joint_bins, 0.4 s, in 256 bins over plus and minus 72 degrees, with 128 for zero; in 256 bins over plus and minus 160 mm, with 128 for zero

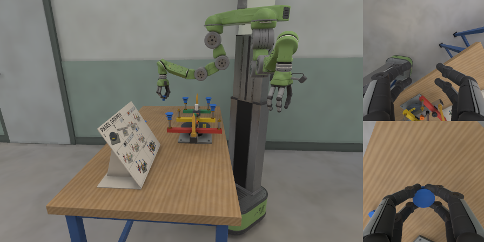R joints 51 -25 75 59 127 137 -95, 325 -497 150, 0 -2 -100, -99 13 0, 6, tips 19 -12 145, 18 10 144, -18 11 145, -18 -10 145. L joints 46 1 91 25 108 161 -110, 398 526 302, 0 -1 -100, 99 13 0, 50, tips 18 33 147, 18 -33 147, -18 -33 146, -18 33 147. Torso joints 837. Base. Camera 1284 1024 572, -56 -76 -33, -80 60 -2

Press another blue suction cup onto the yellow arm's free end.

98 117 141 133 117 143 134 6 128 127 129 128 130 129 128 130 128 128 126 128 128 128 128 128 128 128 128 102 128 128 128 128 128 128 128 128 128 128 128 128 128 128 128 128
